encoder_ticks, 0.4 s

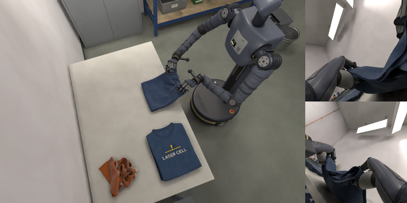R joints 12 33 -35 87 -6 37 42, 543 -91 901, 59 73 -34, 22 26 94, 2, tips 17 35 126, 22 52 126, 9 52 127, -13 48 122, -28 49 110. L joints 26 17 -75 91 -76 -91 97, 540 75 903, 88 31 -37, -35 -13 -93, 1, tips 18 -40 124, 29 -54 125, 4 -57 126, -13 -50 122, -28 -51 110. Torso joints 719. Base. Camera 902 661 2113, -11 -42 -90, -95 32 -4
2179,2426,1651,3033,1983,2464,2522,2,17,35,126,22,52,126,9,52,127,-13,48,122,-28,49,110,2340,2236,1194,3088,1183,1012,3148,1,18,-40,124,29,-54,125,4,-57,126,-13,-50,122,-28,-51,110,719,0,0,2048

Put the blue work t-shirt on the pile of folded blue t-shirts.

2175,2420,1657,3024,1973,2473,2524,0,20,80,103,19,28,115,5,38,119,-13,48,122,-28,49,110,2338,2234,1190,3079,1182,1010,3157,0,20,-74,105,20,-37,117,5,-44,120,-12,-50,122,-27,-51,110,742,0,0,2048
